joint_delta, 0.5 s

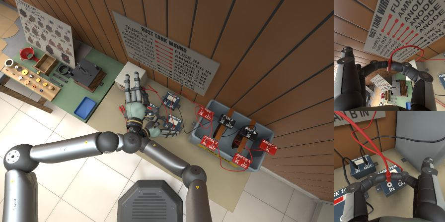R joints 49 8 -88 65 -3 -107 -148, 626 -151 869, 48 -76 -43, -84 -54 3, 5, tips 0 -14 128, 23 83 144, 0 9 130, -23 78 145. L joints 83 21 -90 106 -22 -77 134, 693 -43 1208, 97 -11 -21, -24 -38 -90, 5, tips 0 14 128, 23 -86 142, 0 -9 132, -23 -77 146. Torso joints 821. Base. Camera 386 -149 1969, 27 1 -96, 0 -100 -1

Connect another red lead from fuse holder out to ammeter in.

R499497505484500505501495t500510494i500505496m500483489r500500500 L500500500500500501499495t500494496i500498499m500510495r500499499 B500500500
